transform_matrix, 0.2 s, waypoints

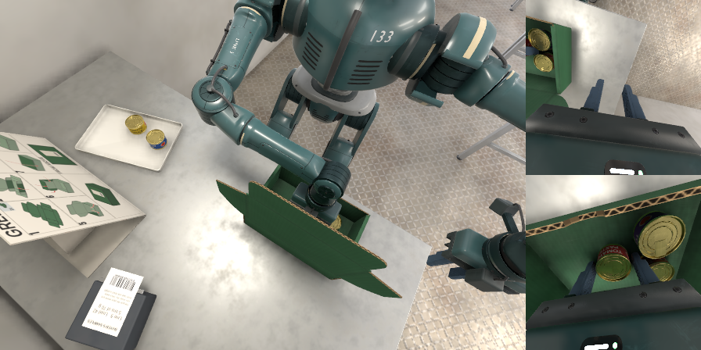R 415 101 24, 14 -1 -99, 7 100 0, 63. L 422 374 181, 0 0 -100, 8 100 0, 34. Base. Camera 646 51 670, -41 -15 -90, -47 88 6
right matrix: -0.988 0.067 0.139 0.415 0.066 0.998 -0.012 0.101 -0.140 -0.002 -0.990 0.024; gripper: 0.063
left matrix: -0.997 0.076 0.005 0.422 0.076 0.997 0.003 0.374 -0.005 0.003 -1.000 0.181; gripper: 0.034
base: 0.000 0.000 0.000

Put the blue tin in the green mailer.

right matrix: -0.988 0.066 0.139 0.415 0.065 0.998 -0.010 0.101 -0.140 -0.001 -0.990 0.043
left matrix: -0.997 0.077 0.005 0.423 0.077 0.997 0.003 0.374 -0.005 0.003 -1.000 0.181
